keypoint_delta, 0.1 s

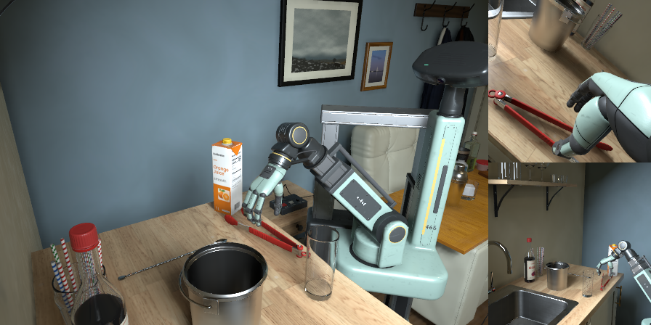R 61 465 805, 0 100 -1, -73 0 -69, 61, tips 16 9 125, 21 85 126, 4 85 125, -12 85 122. Camera 534, 0 36 93, 100 0 0

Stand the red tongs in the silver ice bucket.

R500527500505500503497500498t500500500i500500500m500500500r500500500
